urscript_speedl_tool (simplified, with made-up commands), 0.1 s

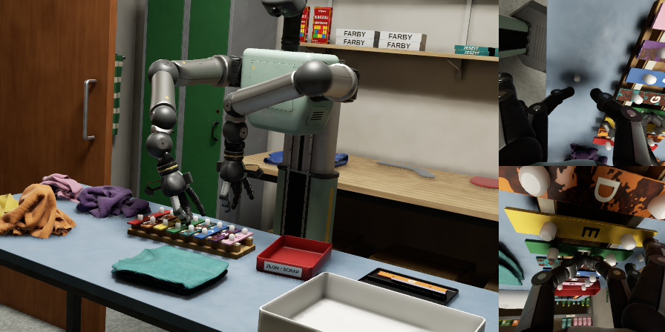R -140 520 1777, 41 91 -11, 23 1 97, 0, tips 0 -5 141, 23 92 137, 0 4 144, -23 78 145. L -19 495 1886, 1 100 4, -43 4 -90, 24, tips 0 23 144, 23 -100 132, 0 -19 146, -23 -96 135. Base. Camera 1380, 1 19 98, 100 -8 0

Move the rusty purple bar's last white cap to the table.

right: speedl(in_tool([0.000, 0.000, 0.000, 0.00, 0.00, 0.00]), a=5)
right: rq_move(255)
right: set_thumb([0.000, 0.000, 0.000])
right: set_index([0.000, 0.000, 0.000])
right: set_middle([0.000, 0.000, 0.000])
right: set_ring([0.000, 0.000, 0.000])
left: speedl(in_tool([0.113, 0.221, -0.030, -0.02, 0.02, -0.38]), a=5)
left: rq_move(206)
left: set_thumb([0.000, 0.000, 0.000])
left: set_index([0.000, 0.000, 0.000])
left: set_middle([0.000, 0.000, 0.000])
left: set_ring([0.000, -0.013, -0.019])
set_base([0.000, 0.000, 0.00])
